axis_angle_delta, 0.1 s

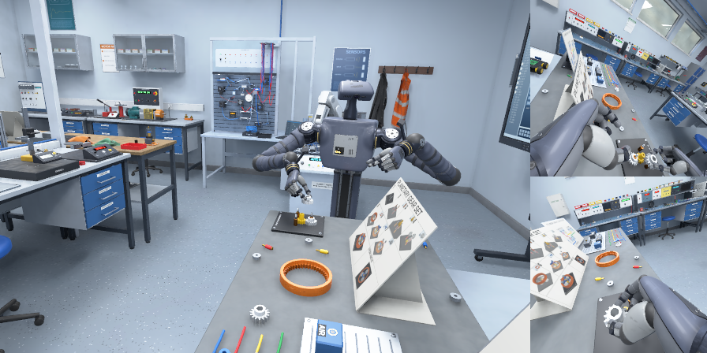R 603 -67 117, 19 72 -66, 97 -24 1, 14, tips 15 26 124, 15 64 125, 7 44 65, -10 42 57, -21 41 52. L 560 168 282, 20 -86 -47, -97 -22 0, 21, tips 15 -22 124, 15 -72 125, 7 -44 74, -9 -40 66, -22 -39 59. Base. Camera 1823 246 562, -89 -37 -28, -39 92 3

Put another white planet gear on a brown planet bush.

right position: 0.5 -2.8 -0.6; rotation: 0.00 0.00 -1.00 2.5; gripper: 0.0; thumb: 0.0 0.7 -0.2; index: 0.1 -0.6 -0.2; middle: 0.0 0.0 0.0; ring: 0.0 0.0 0.0; little: 0.0 0.0 0.0
left position: 0.0 0.0 0.0; gripper: 2.2; thumb: 0.0 0.0 0.0; index: 0.0 0.1 0.0; middle: 0.0 0.0 0.0; ring: 0.0 0.0 0.0; little: 0.0 0.0 -0.1
base: 0.0 0.0 0.0
